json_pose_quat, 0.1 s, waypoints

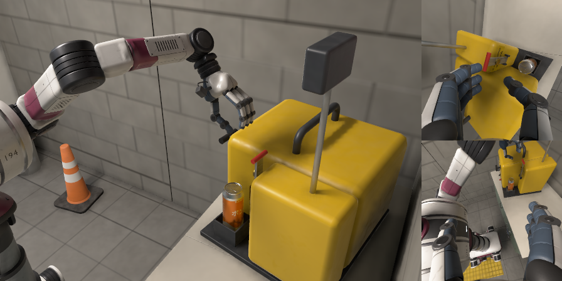R 306 -69 616, 8 80 -59, 98 -18 -12, 126, tips 0 -75 145, 23 74 147, 0 74 147, -23 74 147. L 582 471 438, 60 -14 -79, -80 -6 -60, 40, tips 0 31 145, 23 -26 147, 0 -26 147, -23 -26 147. Camera 990 -307 951, -45 71 -54, 85 52 -3
{"right": {"position": [0.306, -0.069, 0.616], "rotation": [0.326, -0.703, -0.550, -0.312], "gripper": 0.126, "thumb": [0.000, -0.075, 0.145], "index": [0.023, 0.074, 0.147], "middle": [0.000, 0.074, 0.147], "ring": [-0.023, 0.074, 0.147]}, "left": {"position": [0.582, 0.471, 0.438], "rotation": [0.170, -0.675, 0.663, -0.276], "gripper": 0.040, "thumb": [0.000, 0.031, 0.145], "index": [0.023, -0.026, 0.147], "middle": [0.000, -0.026, 0.147], "ring": [-0.023, -0.026, 0.147]}}

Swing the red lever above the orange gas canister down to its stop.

{"right": {"rotation": [0.327, -0.703, -0.550, -0.312]}, "left": {"position": [0.604, 0.467, 0.428], "rotation": [0.184, -0.650, 0.691, -0.257], "gripper": 0.035, "thumb": [0.000, 0.024, 0.143], "index": [0.023, -0.025, 0.146], "middle": [0.000, -0.025, 0.146], "ring": [-0.023, -0.025, 0.146]}}
